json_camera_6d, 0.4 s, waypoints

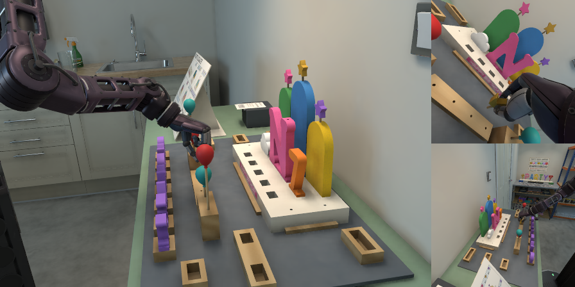R -32 32 887, 22 96 20, 97 -23 6, 2, tips 13 27 104, 14 47 105, 5 37 54, -8 33 49, -18 33 44. Base. Camera 463, -6 -93 -36
{"arm": {"position": [-0.032, 0.032, 0.887], "rotation": [-0.105, -0.180, 0.978, 0.970, -0.234, 0.061], "gripper": 0.002, "thumb": [0.013, 0.027, 0.104], "index": [0.014, 0.047, 0.105], "middle": [0.005, 0.037, 0.054], "ring": [-0.008, 0.033, 0.049], "little": [-0.018, 0.033, 0.044]}, "base": [0.000, 0.000, 0.000]}

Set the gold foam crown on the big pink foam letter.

{"arm": {"position": [0.039, -0.039, 0.862], "rotation": [-0.110, -0.181, 0.977, 0.975, -0.210, 0.071], "gripper": 0.000, "thumb": [0.014, 0.038, 0.100], "index": [0.016, 0.037, 0.101], "middle": [0.005, 0.038, 0.053], "ring": [-0.008, 0.034, 0.048], "little": [-0.018, 0.034, 0.043]}, "base": [0.000, 0.000, 0.000]}
